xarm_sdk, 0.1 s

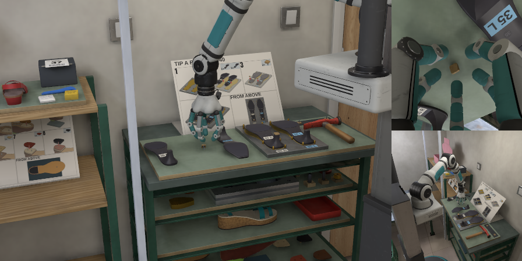R 591 236 57, 0 0 -100, -94 34 0, 46, tips 0 -31 146, 29 -10 147, 18 25 146, -18 25 147, -29 -10 147. Base. Camera -843 1060 665, 83 -45 -34, -49 -87 -3
arm.set_servo_cartesian([590.8, 236.2, 57.1, 179.9, 0.2, -110.0])
arm.set_gripper_position(245)
arm.move_thumb(0.0, -30.6, 146.4)
arm.move_index(29.4, -9.6, 146.7)
arm.move_middle(18.2, 24.8, 146.5)
arm.move_ring(-18.3, 25.2, 146.7)
arm.move_little(-29.3, -9.6, 146.9)
base.move(0.0, 0.0, 0.0)

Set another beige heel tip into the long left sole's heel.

arm.set_servo_cartesian([600.2, 247.2, 49.6, 179.9, 0.2, -109.8])
arm.move_thumb(0.0, -30.4, 146.6)
arm.move_index(29.3, -9.7, 146.5)
arm.move_middle(18.4, 24.5, 146.6)
arm.move_ring(-18.0, 25.1, 146.6)
arm.move_little(-29.3, -9.7, 146.9)
